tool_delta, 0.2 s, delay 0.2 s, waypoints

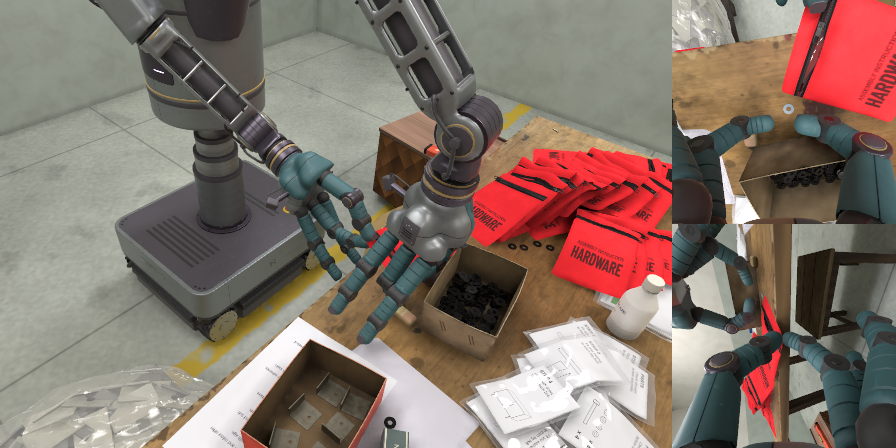R 92 689 773, 71 34 -61, -26 94 23, 0, tips 0 -17 233, 37 124 232, 0 9 236, -37 125 232. L 182 672 621, -7 100 6, 75 1 66, 29, tips 0 30 208, 37 -164 206, 0 -27 211, -37 -164 206. Camera 691, 3 65 76, 100 -5 0

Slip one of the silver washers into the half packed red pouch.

R499499500t500514494i500500499m500480490r500500500 L504507512500500500499t500501499i500500500m500500500r500500500
